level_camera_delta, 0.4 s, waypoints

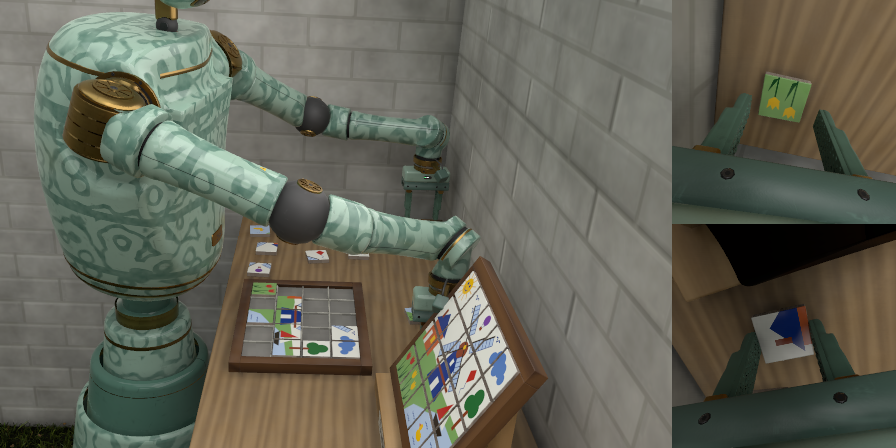R 218 695 1027, -1 99 -11, -100 0 5, 47. L 251 677 1623, 0 100 0, -100 0 -7, 60. Base. Camera 1504, 2 40 91, 100 -5 0

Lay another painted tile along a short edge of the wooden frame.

R476471507501475500495 L500500500 B500500500
